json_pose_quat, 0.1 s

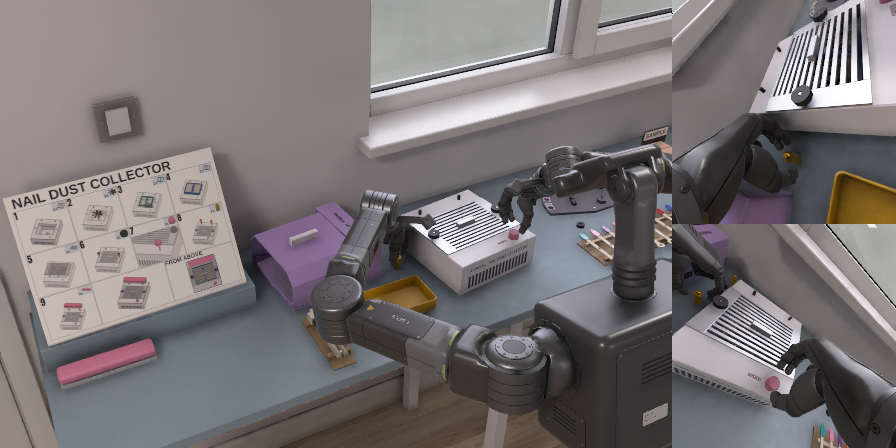R 547 -138 125, 0 0 -100, 100 1 0, 34, tips 15 22 124, 24 71 125, 6 71 125, -10 41 66, -22 39 60. L 661 101 37, 0 0 -100, -71 70 0, 35, tips 15 -22 124, 24 -71 125, 6 -72 125, -10 -41 66, -21 -39 60. Base. Camera -550 809 1099, 75 -34 -57, -43 -90 -2
{"right": {"position": [0.547, -0.138, 0.125], "rotation": [0.002, 0.705, 0.710, -0.001], "gripper": 0.034, "thumb": [0.015, 0.022, 0.124], "index": [0.024, 0.071, 0.125], "middle": [0.006, 0.071, 0.125], "ring": [-0.010, 0.041, 0.066], "little": [-0.022, 0.039, 0.060]}, "left": {"position": [0.661, 0.101, 0.037], "rotation": [0.000, -0.387, 0.922, 0.001], "gripper": 0.035, "thumb": [0.015, -0.022, 0.124], "index": [0.024, -0.071, 0.125], "middle": [0.006, -0.072, 0.125], "ring": [-0.010, -0.041, 0.066], "little": [-0.021, -0.039, 0.060]}, "base": [0.000, 0.000, 0.000]}

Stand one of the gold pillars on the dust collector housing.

{"right": {"index": [0.023, 0.071, 0.125], "middle": [0.005, 0.072, 0.125], "little": [-0.021, 0.039, 0.060]}, "left": {"position": [0.660, 0.101, 0.028], "rotation": [0.001, -0.387, 0.922, 0.000], "middle": [0.006, -0.072, 0.126], "little": [-0.021, -0.040, 0.059]}}
